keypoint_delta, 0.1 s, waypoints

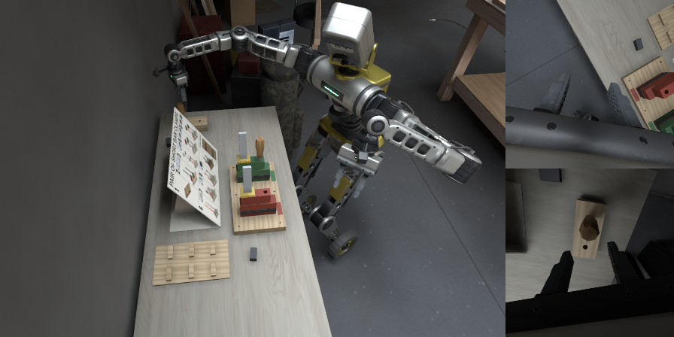R -332 908 1289, 1 100 0, -51 1 86, 49. L 269 769 627, -24 91 -34, -81 0 59, 53. Base. Camera 1102, 0 74 68, 100 1 0

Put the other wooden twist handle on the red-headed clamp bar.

R486505493500499502496499500 L501501501498498500497499499 B500500500
